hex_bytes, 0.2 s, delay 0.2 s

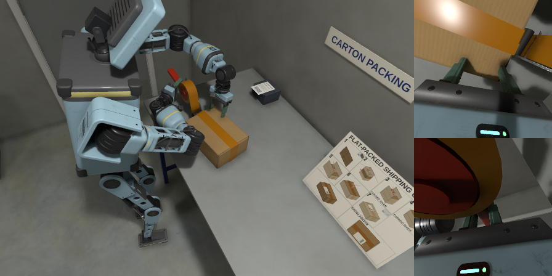R -118 904 1156, 46 -10 88, -12 98 18, 22. L 73 948 991, -14 98 -13, -69 0 72, 70. Base. Camera 1066, 2 76 65, 100 -2 0

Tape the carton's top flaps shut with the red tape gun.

8188C77ED800800800FFF8008008008008008005D5800800800
